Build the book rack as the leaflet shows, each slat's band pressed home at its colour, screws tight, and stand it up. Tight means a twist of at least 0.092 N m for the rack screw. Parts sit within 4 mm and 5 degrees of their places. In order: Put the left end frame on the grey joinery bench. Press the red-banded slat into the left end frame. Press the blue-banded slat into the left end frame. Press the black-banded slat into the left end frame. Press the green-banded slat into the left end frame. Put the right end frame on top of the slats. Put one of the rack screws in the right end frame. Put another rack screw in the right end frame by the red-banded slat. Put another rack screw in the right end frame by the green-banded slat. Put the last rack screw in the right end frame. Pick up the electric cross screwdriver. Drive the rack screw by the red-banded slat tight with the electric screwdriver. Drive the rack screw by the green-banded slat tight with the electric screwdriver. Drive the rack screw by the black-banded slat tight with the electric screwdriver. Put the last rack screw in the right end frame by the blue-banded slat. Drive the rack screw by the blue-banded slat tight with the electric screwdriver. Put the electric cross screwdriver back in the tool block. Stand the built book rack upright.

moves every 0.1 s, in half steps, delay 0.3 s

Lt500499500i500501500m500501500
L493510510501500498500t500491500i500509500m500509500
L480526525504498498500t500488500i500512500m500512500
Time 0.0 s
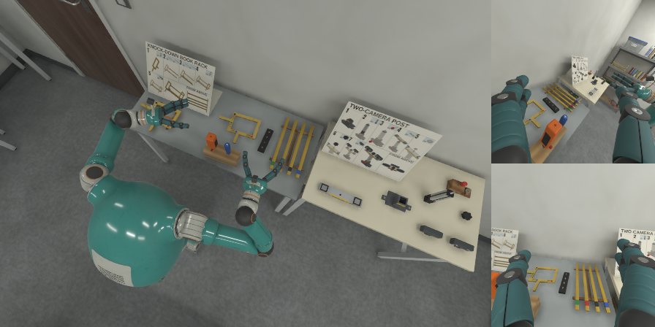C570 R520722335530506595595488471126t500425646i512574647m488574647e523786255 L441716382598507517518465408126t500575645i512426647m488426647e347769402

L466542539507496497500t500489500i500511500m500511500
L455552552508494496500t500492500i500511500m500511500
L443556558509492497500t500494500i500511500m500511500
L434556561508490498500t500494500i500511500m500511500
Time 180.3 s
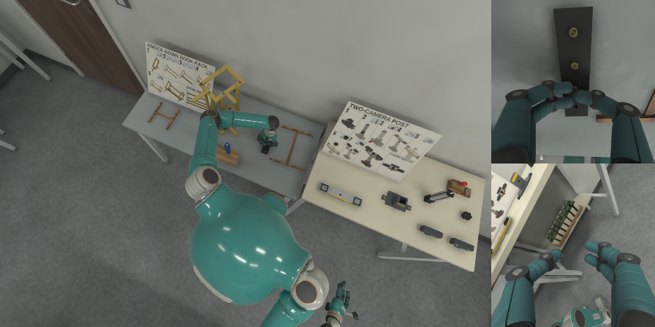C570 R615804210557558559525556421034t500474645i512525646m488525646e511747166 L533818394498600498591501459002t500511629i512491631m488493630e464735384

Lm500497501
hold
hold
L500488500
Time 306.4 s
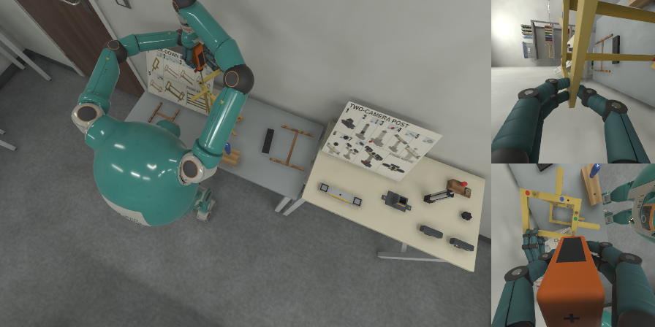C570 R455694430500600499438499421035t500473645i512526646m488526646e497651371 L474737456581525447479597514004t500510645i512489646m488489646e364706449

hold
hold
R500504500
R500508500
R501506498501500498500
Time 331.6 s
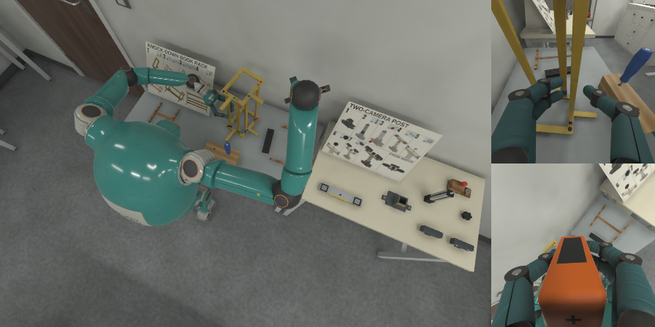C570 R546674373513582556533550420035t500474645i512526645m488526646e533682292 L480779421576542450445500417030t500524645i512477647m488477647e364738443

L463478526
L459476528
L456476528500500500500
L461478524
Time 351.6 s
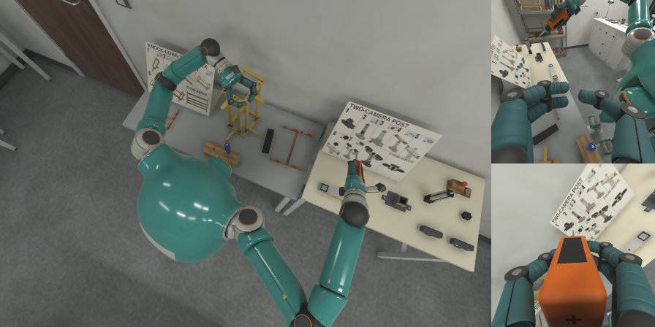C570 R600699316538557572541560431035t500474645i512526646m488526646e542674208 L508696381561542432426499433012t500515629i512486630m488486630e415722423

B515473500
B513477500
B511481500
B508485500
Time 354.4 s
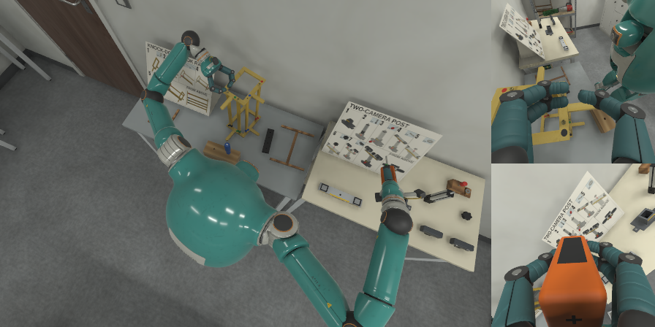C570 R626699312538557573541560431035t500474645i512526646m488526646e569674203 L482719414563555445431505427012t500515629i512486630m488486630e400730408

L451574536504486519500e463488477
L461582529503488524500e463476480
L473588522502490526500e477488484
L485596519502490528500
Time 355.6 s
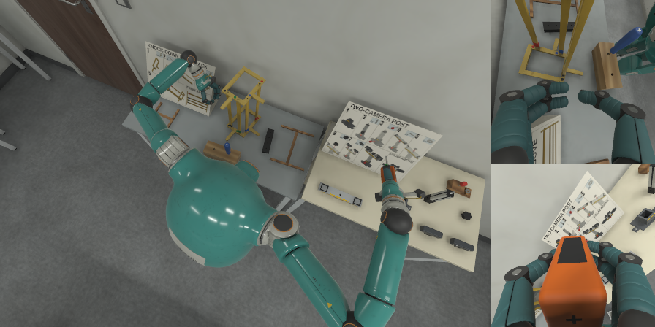C570 R626699312538557572541560431035t500474645i512526646m488526646e570674203 L464768431542582461454482413012t500515629i512486630m488486630e388732400

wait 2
L507522507508498503500
L514548515514498507500
L521568522518496512500
L528578529523494516500
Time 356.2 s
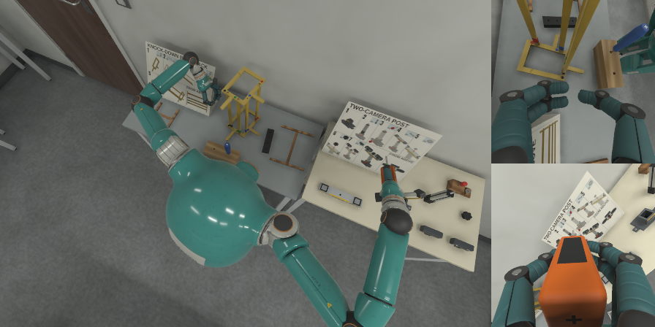C570 R626699312538557572541560431035t500474645i512526646m488526646e570674203 L464770431541582461455481413012t500515629i512486630m488486630e389732400

L529578539527492521500
L529570546527492524500
L525558551526490525500
L518550556523488526500
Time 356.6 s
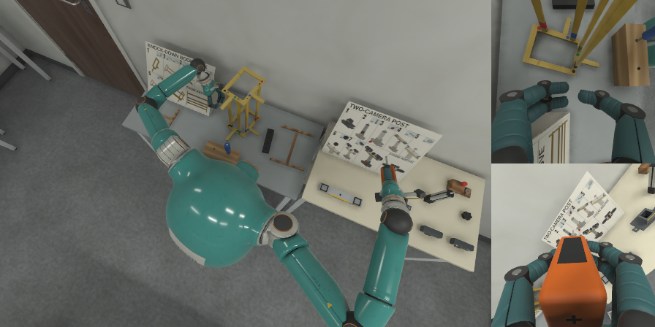C570 R626699312538557572541560431035t500474645i512526646m488526646e570674203 L468784436534590474458489410012t500515629i512486630m488486630e393737401

L509542554520488528500
L502538550516490530500
L497534539512492528500
L495532528508496520500
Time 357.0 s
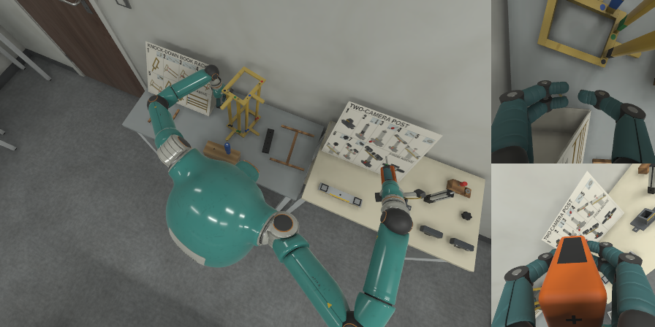C570 R626699312538557572541560431035t500474645i512526646m488526646e570674203 L473798448517598493466499406012t500515629i512486630m488486630e404741406

L493536517505498511500
L493536507
L496524502
L500508500
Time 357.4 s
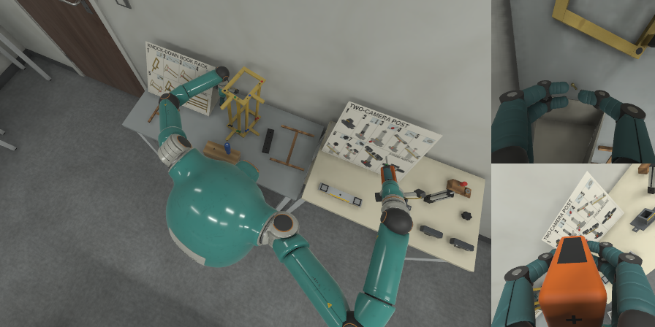C570 R626699312538557572541560431035t500474645i512526646m488526646e570674203 L472806457497600502472501404012t500515629i512486630m488486630e415743410

hold
hold
hold
L496514499498502499500
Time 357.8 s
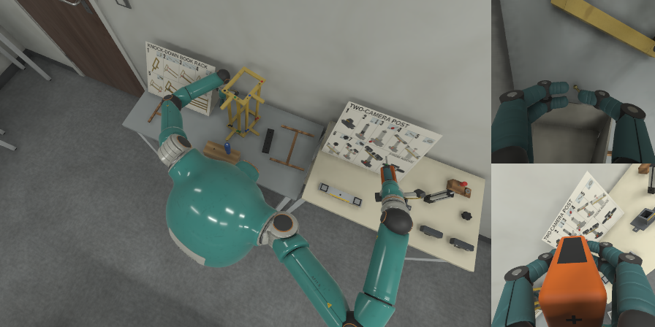C570 R626699312538557572541560431035t500474645i512526646m488526646e570674203 L471811458496600503472501404012t500515629i512486630m488486630e417745409

L491530499
L488536499498502499500
L488532499498504499500
L492526497
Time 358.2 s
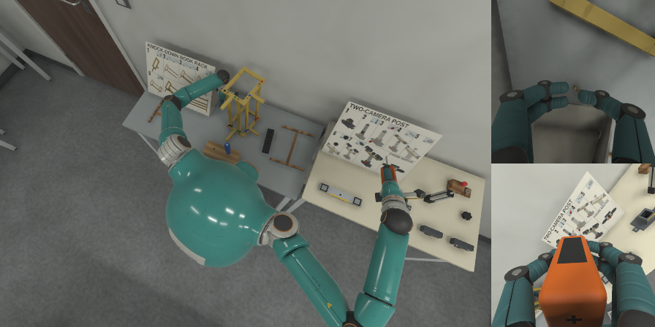C570 R626699312538557572541560431035t500474645i512526646m488526646e569674203 L471813458496600502471501404012t500515629i512486630m488486630e417745409

L497520498
L500512500
hold
hold
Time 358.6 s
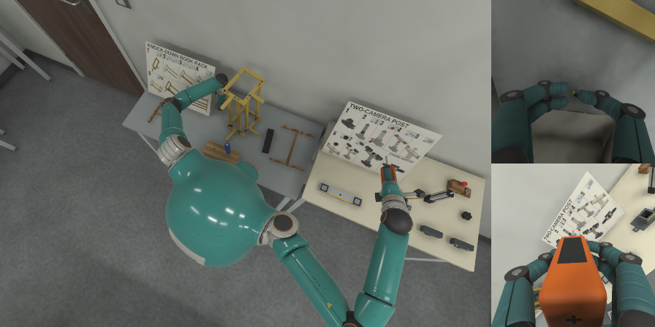C570 R626699312538557572541560431035t500474645i512526646m488526646e570674203 L469820458496600501469500405012t500515629i512486630m488486630e416748408

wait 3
L499502502
L499504502
L500504500
L500504500
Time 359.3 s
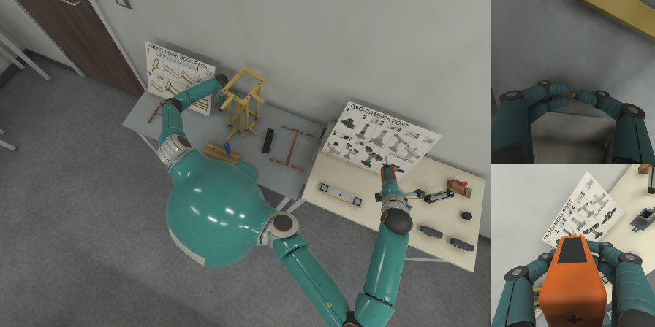C570 R626699312538557572541560431035t500474645i512526646m488526646e570674203 L469821458496600501469500405012t500515629i512486630m488486630e417748407

L500506500
L500506500
L500506500
L500506500
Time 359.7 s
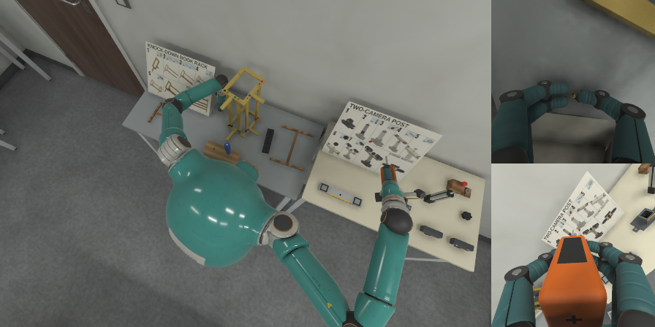C570 R626699312538557572541560431035t500474645i512526646m488526646e570674203 L469822458497600501470500405012t500515629i512486630m488486630e417749407

L498506499
L498504499
L500500500
Lt500500501
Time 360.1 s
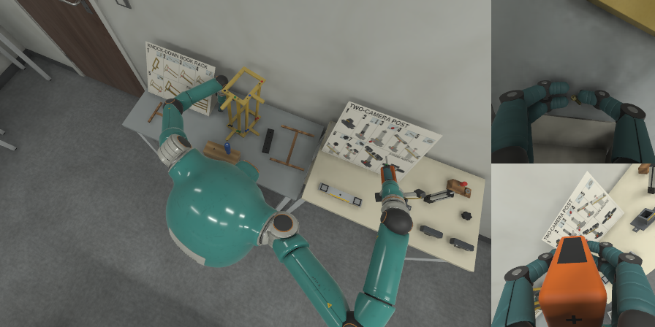C570 R626699312538557572541560431035t500474645i512526646m488526646e570674203 L469823458497600502470500405012t500515629i512486630m488486630e418749407

Li500499501
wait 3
L497500501
L497498501i500499501
L496498499
hold
hold
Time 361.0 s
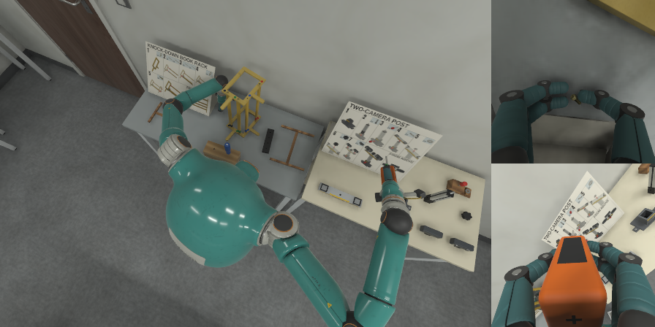C570 R626699312538557572541560431035t500474645i512526646m488526646e570674203 L468823458496600501469500405012t500515630i512486631m488486630e417749407

Li500500499
hold
hold
L500498500
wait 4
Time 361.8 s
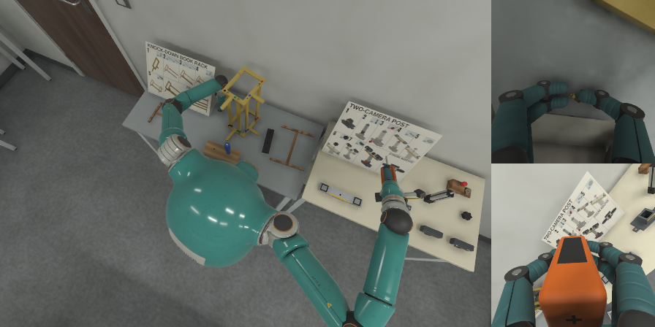C570 R626699312538557572541560431035t500474645i512526646m488526646e570674203 L468822458496600501469500405012t500515630i512486630m488486630e417749407

L502500501
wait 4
Lt500495499i500505500m500505500
hold
Lt500495500m500505500
Lt500497500i500505500m500505500
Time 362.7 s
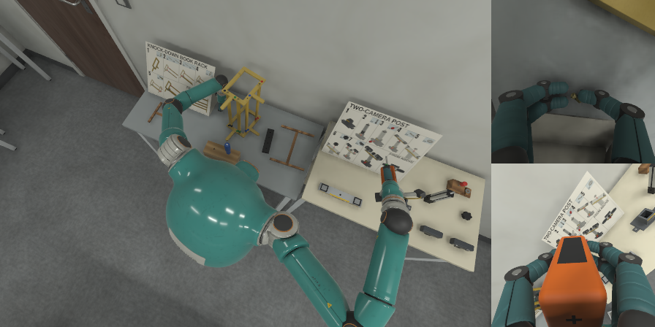C570 R626699312538557572541560431035t500474645i512526646m488526646e570674203 L468822458496600501469500405012t500515630i512486630m488486630e417749407

Lt500497500i500505500m500505500
Lt500502500i500505500m500500499
Lt500500499i500499500m500502499
Lt500497498i500500499m500503498
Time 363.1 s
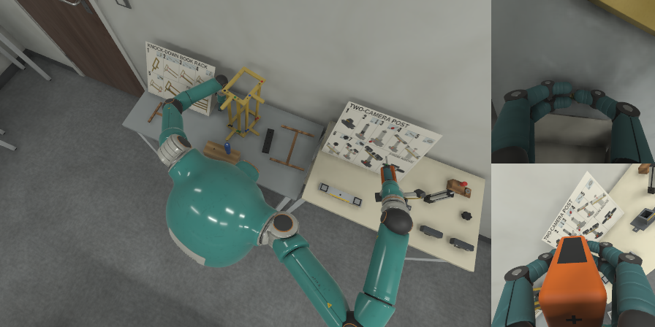C570 R626699312538557572541560431035t500474645i512526646m488526646e570674203 L468822458496600501469500405002t500510630i512491630m488491631e417749407

hold
hold
Lm500504498
L500498500i500501500
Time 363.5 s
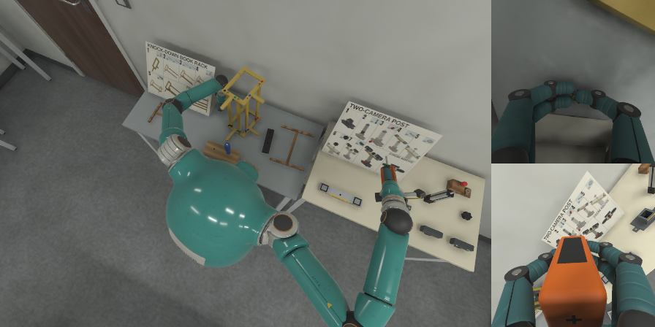C570 R626699312538557572541560431035t500474645i512526646m488526646e570674203 L468822458496600501469500405001t500510629i512493630m488492631e417749407

L500496500
L499494502
hold
hold
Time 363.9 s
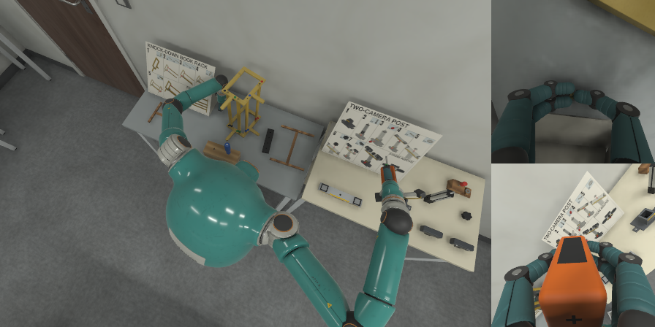C570 R626699312538557572541560431035t500474645i512526646m488526646e570674203 L468822458496600501469500405000t500509629i512494630m488491631e417749407

hold
L500496500
L500492500
L500490500
L500490500
